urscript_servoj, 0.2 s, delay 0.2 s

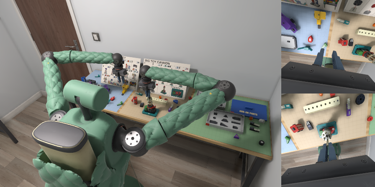R joints 113 49 -97 132 107 -88 -94, 542 -141 193, 0 0 -100, -8 -100 0, 5. L joints 121 43 -108 119 111 -82 62, 637 122 212, 0 0 -100, -16 -99 0, 27. Torso joints 461. Camera -435 -554 1058, 71 34 -62, 36 -93 -10
servoj([1.9728, 0.8628, -1.6972, 2.3047, 1.8744, -1.5306, -1.6399]) # right
rq_move(242) # right
servoj([2.1163, 0.7431, -1.8923, 2.0807, 1.9395, -1.4350, 1.0895]) # left
rq_move(192) # left
set_torso([0.461])

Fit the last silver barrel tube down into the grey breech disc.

servoj([1.9694, 0.8635, -1.7159, 2.3114, 1.8571, -1.5155, -1.6379]) # right
rq_move(254) # right
